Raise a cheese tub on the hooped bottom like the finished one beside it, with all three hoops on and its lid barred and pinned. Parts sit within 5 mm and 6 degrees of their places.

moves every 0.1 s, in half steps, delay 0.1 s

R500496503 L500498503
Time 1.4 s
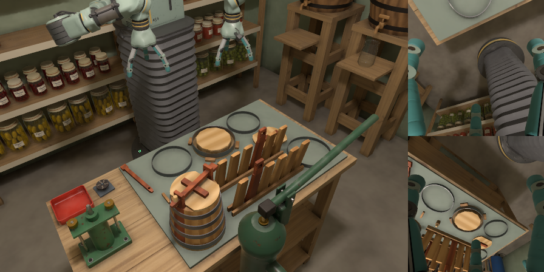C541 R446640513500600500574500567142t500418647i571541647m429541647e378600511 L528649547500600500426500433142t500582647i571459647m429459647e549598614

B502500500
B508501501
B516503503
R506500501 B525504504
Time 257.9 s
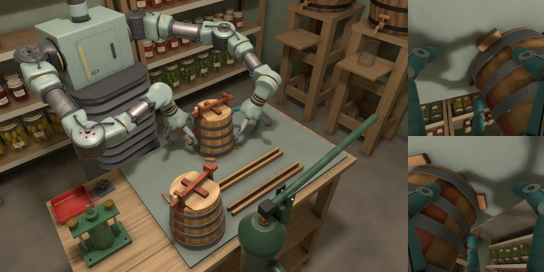C541 R479700478530594515437508577109t500439646i555532647m441524646e413649418 L534702489459591501471489405108t500561647i554468647m442475646e519625543

Rt500498500m504507500 L498496501500500500500m503494500
hold
Rm502504500
L496496501
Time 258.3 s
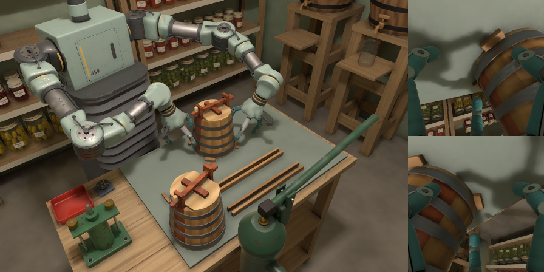C541 R478700478530594515437508577109t500438646i555532647m445531647e413649418 L534702489459591501471489405109t500562647i554468647m445469647e518625542

R497492500499500498500 L496490501499500498500
R499488498498500497500 L494484499496500498500
R500478497495500494500 L495472497492500496500
R500470497493500491500 L495462497489500496500
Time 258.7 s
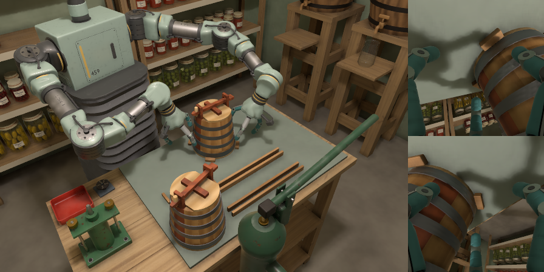C541 R478699478530594514437509577109t500437646i555532647m446531647e413649418 L534701489459591501471488405109t500562647i554468647m445469647e519624543

R502464496488500489500 L493454495488500494500
R502464496488500489500 L493452495488500494500
R502468496490500490500 L493458495489500496500
R500476497492500493500 L495468497
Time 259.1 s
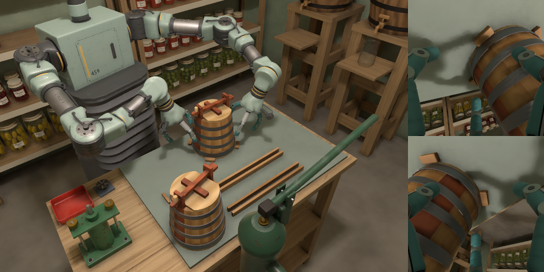C541 R479693477536593509438517577109t500437646i555532647m446531647e414644417 L534694488462592494471482406109t500562647i554468647m445469647e520620549

L496480498494500499500
R497492500498500497500
R497496500 L494494499
hold
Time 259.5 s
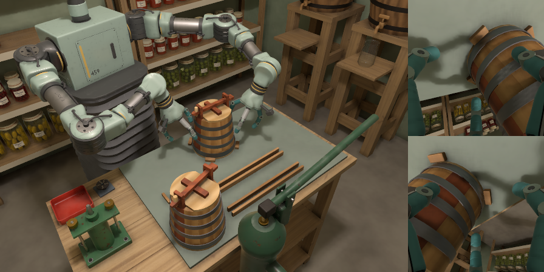C541 R479692477538592507438520576109t500437646i555532647m446531647e415643417 L534692487462592492471480406109t500562647i554468647m445469647e520619551

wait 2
R501496502 L494496499
R504496502 L489496499
R511496504 L483496498502500499500
R515496506 L479496496
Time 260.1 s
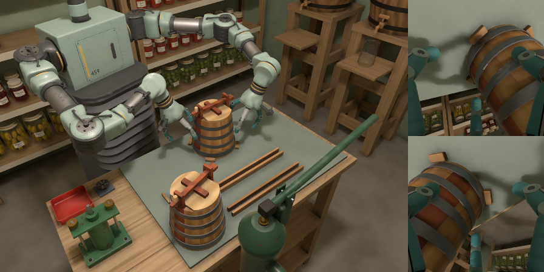C541 R479692477538592507438520576109t500437646i555532647m446531647e415643417 L533692487462592492471480406109t500562647i554468647m445469647e520619551

R518496506 L476496496
R519496505 L476496496
R515496503 L478496497
R512496503 L480496498
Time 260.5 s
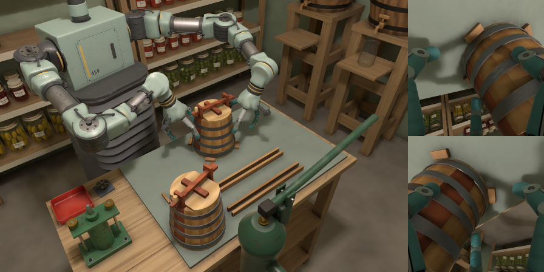C541 R482692478538592507438520576109t500437646i555532647m446531647e417643419 L531692487463592493471481406109t500562647i554468647m445469647e520619552

R507496502502500499500 L483494498t500501500
R505496503 L486492498501500502500t500501499
R504494502503498500500m498498500 L487490500504500502500t500502499
R504492502504498499500t500498501m497497500 L487486500
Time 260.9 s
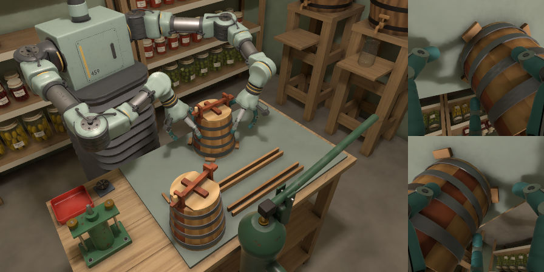C541 R483692477538592507439519577109t500438646i555532647m447534647e417643419 L530691486463593492472481406109t500562647i554468647m447467647e520619552

Rm497496500 L489484499504502502500m497503500
R504492502504498499500 L489482499504502502500m497504500
R504492502504498499500m496495500 L490482497
R504490502t500499500 L492484499504502502500m496505500
